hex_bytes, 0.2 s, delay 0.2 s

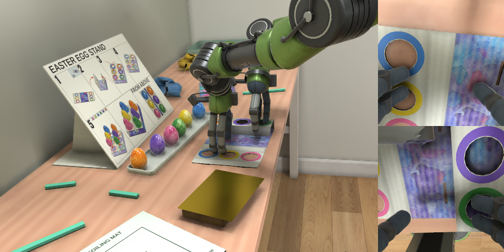R 147 419 1017, -5 99 -13, 34 14 93, 64, tips 0 -41 141, 12 39 141, -12 40 141. L 49 444 984, -1 100 0, 34 1 94, 70, tips 0 44 145, 12 -42 146, -12 -43 147. Base. Camera 462, -3 37 93, 100 9 0

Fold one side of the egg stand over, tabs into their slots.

80982B77580080080075D8007D982680082C8338008288278068037D18008008007AA800800800800800800800800800800800800
